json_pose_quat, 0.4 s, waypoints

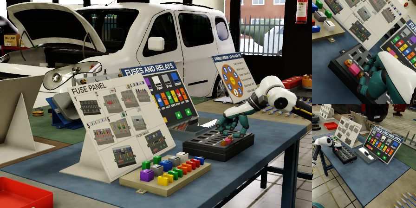R 534 -313 61, 13 -8 -99, 86 -48 15, 6, tips 18 31 106, 18 62 108, 7 43 69, -10 41 60, -21 39 54. Base. Camera 1089 1041 457, -21 -96 -19, -98 21 1
{"arm": {"position": [0.534, -0.313, 0.061], "rotation": [0.065, 0.861, 0.504, 0.035], "gripper": 0.006, "thumb": [0.018, 0.031, 0.106], "index": [0.018, 0.062, 0.108], "middle": [0.007, 0.043, 0.069], "ring": [-0.010, 0.041, 0.060], "little": [-0.021, 0.039, 0.054]}, "base": [0.000, 0.000, 0.000]}

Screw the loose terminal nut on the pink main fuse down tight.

{"arm": {"position": [0.537, -0.312, 0.062], "rotation": [0.047, 0.621, 0.780, 0.060], "gripper": 0.007, "thumb": [0.018, 0.031, 0.107], "index": [0.017, 0.062, 0.107], "middle": [0.007, 0.043, 0.074], "ring": [-0.010, 0.040, 0.065], "little": [-0.021, 0.039, 0.058]}}
